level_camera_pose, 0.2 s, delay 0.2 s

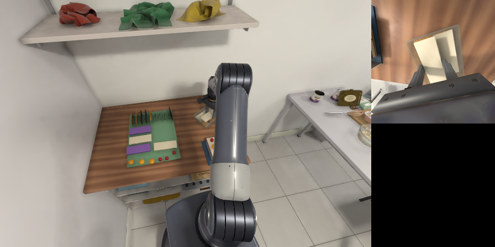R 152 687 654, 0 100 1, -65 -1 76, 46. Base. Head -16 50. Camera 741, 0 77 64, 100 0 0
R538672414500600501435499576046 B500500500 E500500

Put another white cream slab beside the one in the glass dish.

R538677414500600500435500576052
